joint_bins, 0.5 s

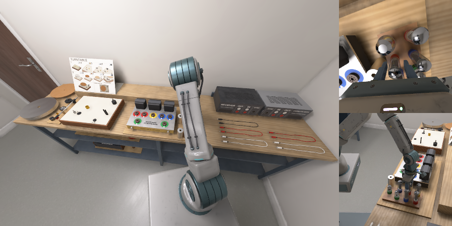R joints -9 41 -28 108 30 38 -8, 538 -107 84, -1 0 -100, -48 -88 0, 46. Torso joints 549. Base. Head -10 48. Camera 1 137 759, 66 -12 -74, -17 -99 0

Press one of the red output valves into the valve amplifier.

128 128 129 129 129 125 127 43 128 128 128 128 128 128
